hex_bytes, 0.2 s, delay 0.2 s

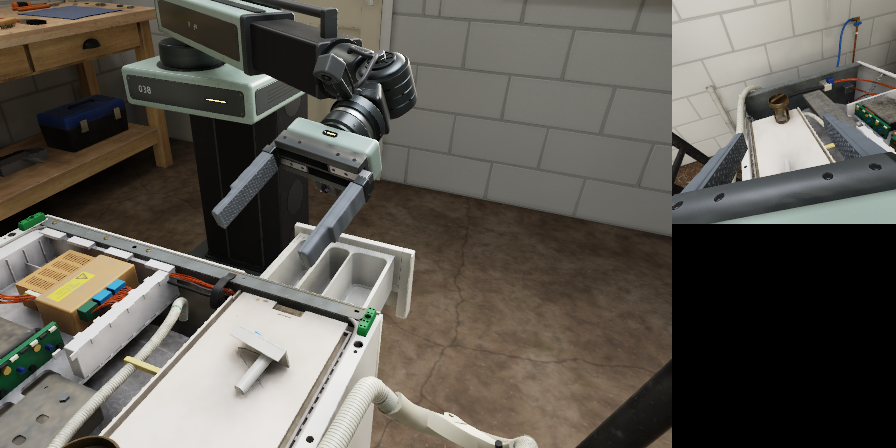R -66 262 413, -52 37 -77, -83 -4 55, 102. Camera 426, 1 52 85, 100 -2 0

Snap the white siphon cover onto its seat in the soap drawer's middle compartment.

70D7F68617FF80D800131
